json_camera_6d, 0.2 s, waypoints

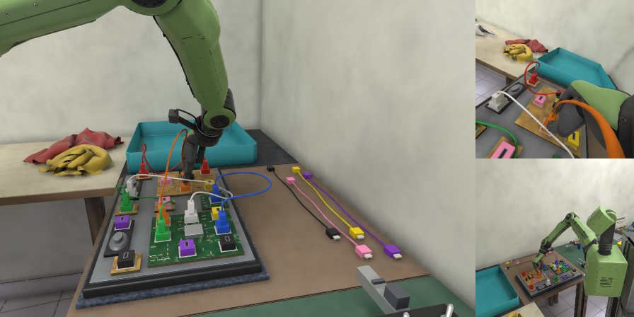R -126 38 773, -25 92 30, -23 -35 91, 5, tips 15 32 124, 16 60 125, 6 45 62, -10 43 56. Base. Camera 359, -1 -95 -32
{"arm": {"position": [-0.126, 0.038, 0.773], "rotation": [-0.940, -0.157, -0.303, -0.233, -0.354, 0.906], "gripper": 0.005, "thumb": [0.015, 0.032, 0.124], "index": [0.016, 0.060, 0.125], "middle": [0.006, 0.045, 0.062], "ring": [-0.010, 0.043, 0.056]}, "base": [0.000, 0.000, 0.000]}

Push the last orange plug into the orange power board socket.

{"arm": {"position": [-0.126, 0.039, 0.774], "rotation": [-0.947, -0.179, -0.268, -0.192, -0.355, 0.915], "gripper": 0.000, "thumb": [0.019, 0.068, 0.107], "index": [0.022, 0.026, 0.107], "middle": [0.006, 0.045, 0.062], "ring": [-0.010, 0.043, 0.056]}, "base": [0.000, 0.000, 0.000]}
